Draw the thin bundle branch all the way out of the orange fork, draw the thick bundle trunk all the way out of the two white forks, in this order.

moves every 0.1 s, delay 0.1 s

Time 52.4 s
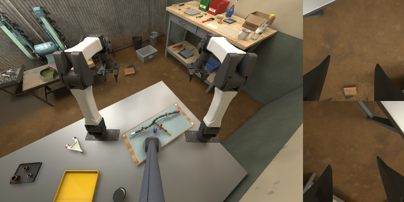C558 R573634372498600498400498503075 L426636376501600499400501502075

hold
R496501497502498501500
R489503493505494502494
R479504482508489503500
R468501467510483504496
R459496456513478506500
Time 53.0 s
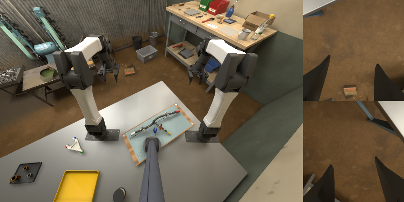C558 R571637369498600497400498500065 L426636376501600499400501502075

R454493447514476507496
R453495443512475507500
R454499441511476506495
R455502441509477506500
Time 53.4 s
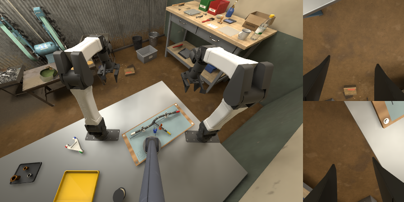C558 R559635352494600506403495478056 L426636376501600499400501502075

R456504439509478505496
R457504439509479505500
R457505441510480504496
R457505443510481504500
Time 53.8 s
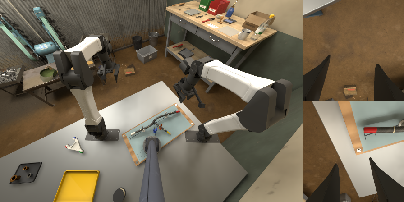C558 R548636336489599510410495456052 L426636376501600499400501502075

R457506445511482503495
R457506445511483504500
R456506444511484504497
R456506444510485505500
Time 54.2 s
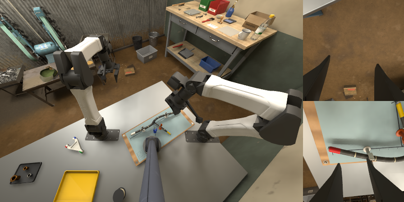C558 R533637316481597515427496431040 L426636376501600499400501502075

R456506445508487504500
R461506451506490504500
R469505460504493502500
R477503474503497502500
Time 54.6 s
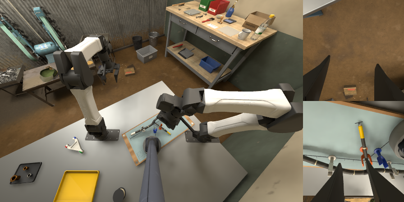C558 R521639298475595515443498418040 L426636376501600499400501502075

R483499487502500503497
R487496497502502504497
hold
hold
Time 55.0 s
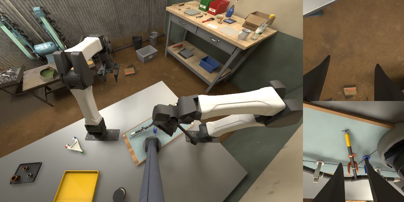C558 R518640293475596515446499416037 L426636376501600499400501502075

R491495502
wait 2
R489504505502503503500
R487514508503505504500
R487527509503506503500
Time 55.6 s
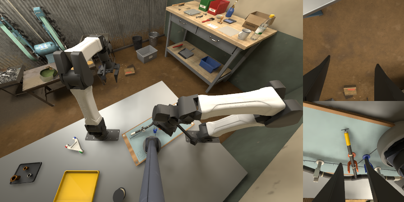C558 R518640293474595516445499416037 L426636376501600499400501502075

R491539509502506502500
R498543508502505499500
R501538507501505499500
R501529505501503499500
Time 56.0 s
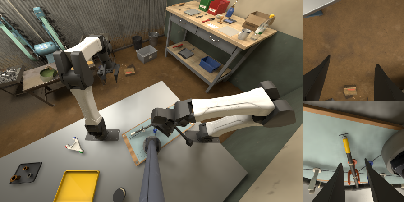C558 R517648294475595517443500418037 L426636376501600499400501502075

R502522504501503499500
R502516504
hold
hold
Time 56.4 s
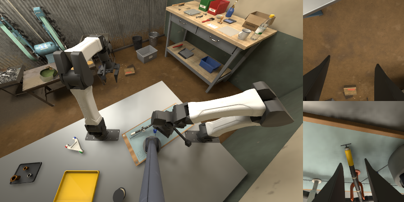C558 R518655295476596517442501419037 L426636376501600499400501502075

R501506503501502500463
hold
R502506503
hold
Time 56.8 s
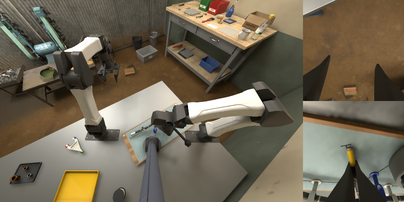C558 R518655295476595518442501419006 L426636376501600499400501502075

hold
hold
hold
hold
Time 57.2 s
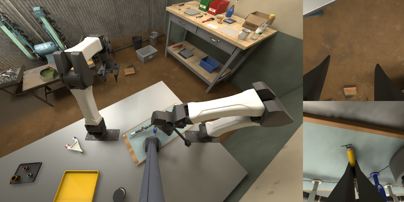C558 R518655295476595518442501419006 L426636376501600499400501502075

R506498496494501495500
R509490491487499491500
R512482488480499487500
R512473487475498484500
R511468489473498483500
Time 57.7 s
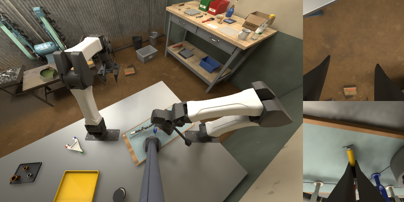C558 R519654294480597513441499419006 L426636376501600499400501502075

R510466492472498483500
R508467498474498484500
R507470505478498488500
R510480514488497495500
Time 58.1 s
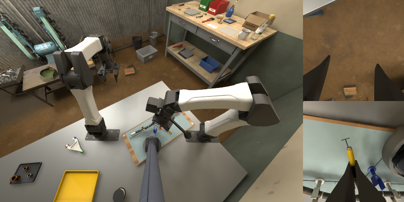C558 R519646295492599492439489422006 L426636376501600499400501502075

R514493520500497502500
R510506519510497508500
R503515516518498512500
R499524512524499515500
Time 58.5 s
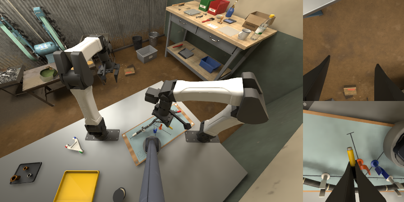C558 R520642299495599484438484423006 L426636376501600499400501502075

R496530510526500516500
R499532503524501513500
R505530498519503510529
R505521499514504507500
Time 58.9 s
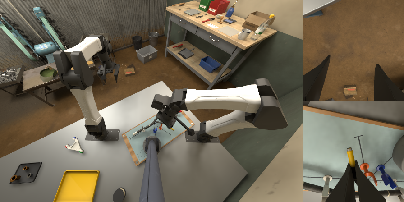C558 R522650298484599501443491418006 L426636376501600499400501502075

hold
hold
hold
hold
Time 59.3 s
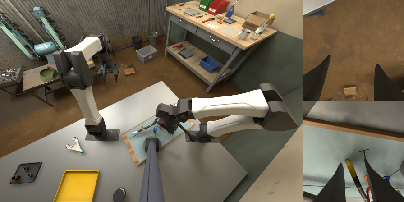C558 R524655297480597510442497418035 L426636376501600499400501502075

hold
hold
hold
R506488497497500497500
R511475495493500493500
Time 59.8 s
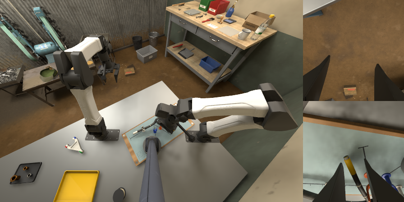C558 R523655298479597512441497419035 L426636376501600499400501502075

R509460497490499491500
R501449500489498491500
R493455505491492493500
R491469506494485493500
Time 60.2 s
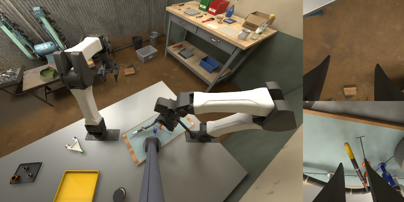C558 R523645299482598507440495420035 L426636376501600499400501502075

R493482506496477493500
R494490506498472493500
R492493508499469495500
R490494509500467496500
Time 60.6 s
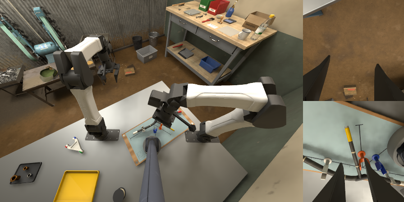C558 R520639301487599502454496411035 L426636376501600499400501502075

R488495510500465496500
R488495510500465496500
R487496510501464496500
R487496510501464495500
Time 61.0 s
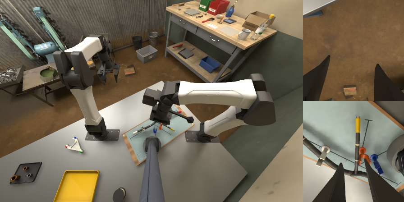C558 R517638304490600500479498402035 L426636376501600499400501502075

R487496509501464495500
R486496510501464495500
R487496511501464495500
R487496512502464495500
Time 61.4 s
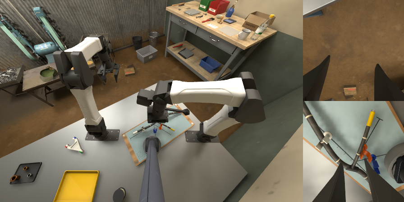C558 R513638307494600499508500400035 L426636376501600499400501502075

R487496513502464495500
R486496514503465495500
R486497514503466495500
R485498514503468496500
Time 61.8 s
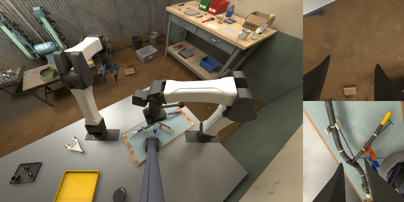C558 R510637310497600499536500407035 L426636376501600499400501502075

R488498511503475497500
hold
hold
hold
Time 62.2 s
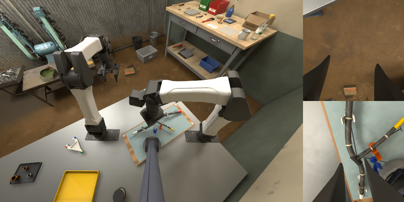C558 R507637312499600500554501416035 L426636376501600499400501502075

R501507510503499500500
R504516515503503501500
R507525518503505501500
R511532517503506501500
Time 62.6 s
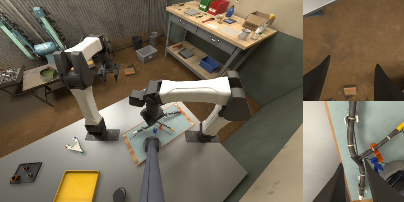C558 R507638314499600501555501417035 L426636376501600499400501502075

R509531514503505501500
R504527510503502501500
R502523506502501501500
R502520505502500500500
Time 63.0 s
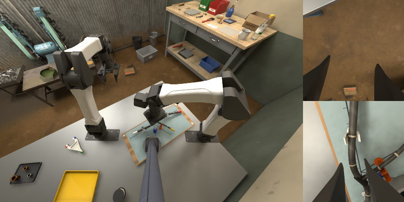C558 R511647316501600501551500414035 L426636376501600499400501502075

R503516504501500499500
hold
hold
R502507504501500498464
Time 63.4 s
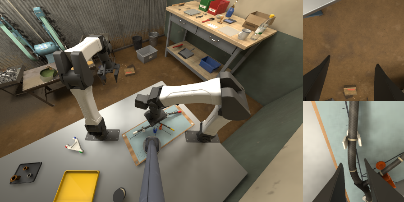C558 R511650316500600501551501414035 L426636376501600499400501502075

hold
hold
hold
hold
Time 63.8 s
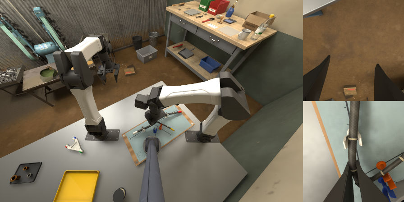C558 R511650316500600501551501414010 L426636376501600499400501502075

hold
R507492503500500496500
R510478502500500495500
R509462503
R502448506502500498500
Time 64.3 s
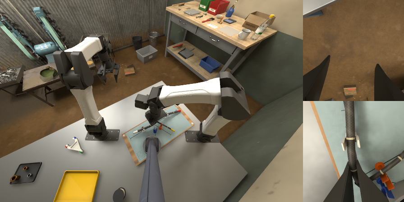C558 R512649316502600501551500414010 L426636376501600499400501502075

R487450517504499501500
R473459531506499504500
R463474544508499505500
R456490555509499504500
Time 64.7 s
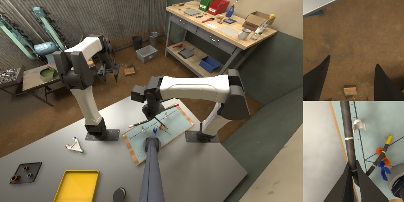C558 R507635320498600503551504414010 L426636376501600499400501502075

R453503560509499503500
R450508561510498503500
R446514559510498506500
R446522556510498507500
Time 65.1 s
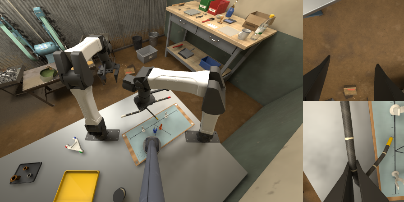C558 R495635334496599509550510414010 L426636376501600499400501502075

R452534547508498506500
R461544539
R470549532504498502500
R477549527503499501500
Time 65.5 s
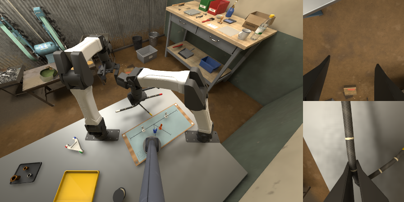C558 R483645345492599514550516415010 L426636376501600499400501502075

R482540523502499501500
R487530518502499501500
R491522514502499500500
R494516511
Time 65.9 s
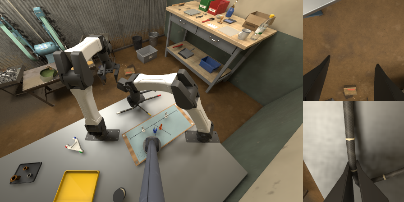C558 R480656349493599513551515415010 L426636376501600499400501502075

R496512509
hold
hold
R499508506501500499500
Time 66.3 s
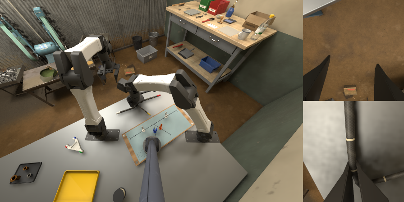C558 R479658350493599514551516415010 L426636376501600499400501502075

hold
hold
R502508505500500498519
R504505504500500497500
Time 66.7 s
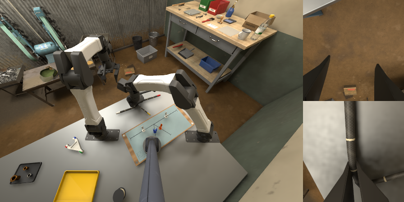C558 R479658350492599514551516415013 L426636376501600499400501502075

R508495501499500496500
R513482498499500495504
R516463495499500494500
R515444493499500496519
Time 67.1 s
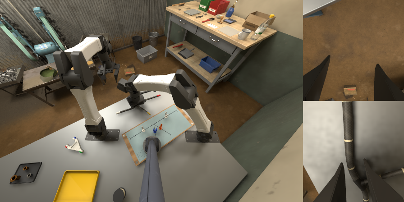C558 R480657350495599513551514415033 L426636376501600499400501502075

R512430492501500499500
R508423492502500501507
R503428494503500504500
R498440497504501505500
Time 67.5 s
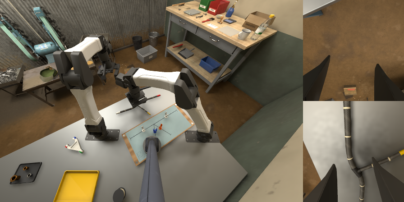C558 R482644348497599512552512415060 L426636376501600499400501502075

R498459497503501504500
hold
hold
hold
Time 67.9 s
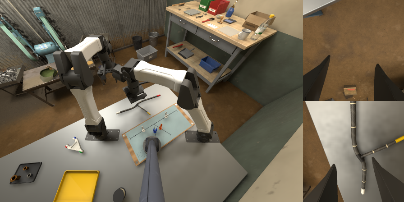C558 R480634348493599514551515415060 L426636376501600499400501502075

hold
hold
hold
hold
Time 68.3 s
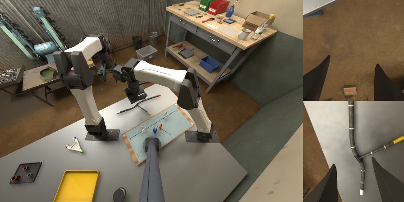C558 R481634348494599513551514415060 L426636376501600499400501502075

hold
hold
hold
hold
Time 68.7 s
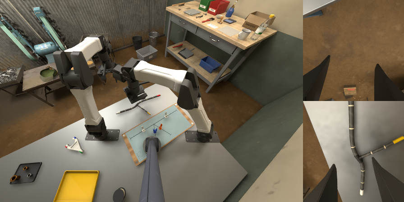C558 R481634348494599513551514415060 L426636376501600499400501502075

hold
hold
hold
hold
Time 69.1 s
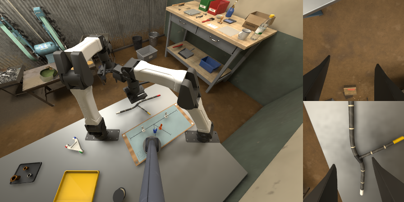C558 R481634348494599513551514415060 L426636376501600499400501502075

done
